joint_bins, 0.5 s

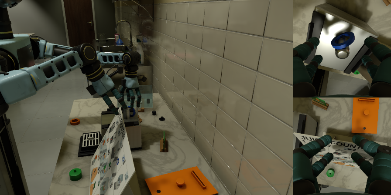R joints 83 79 -74 128 -103 77 -49, 472 -271 1089, 46 8 -88, 18 -98 0, 34, tips 19 -25 131, 19 25 131, -19 25 131, -19 -25 131. L joints 74 3 -68 54 -110 98 -19, 549 6 979, -8 -5 -100, 39 -92 2, 75, tips 19 45 131, 19 -46 131, -19 -46 131, -19 46 131. Torso joints 753. Base. Camera 430 -1022 1423, 18 91 -38, 98 -20 -1

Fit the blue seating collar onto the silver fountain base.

128 128 128 128 128 128 128 78 128 128 128 128 128 128 128 128 128 128 128 128 129 126 137 106 133 126 167 173 128 128 128 128 128 128 128 128 128 128 128 128 128 128 128 128
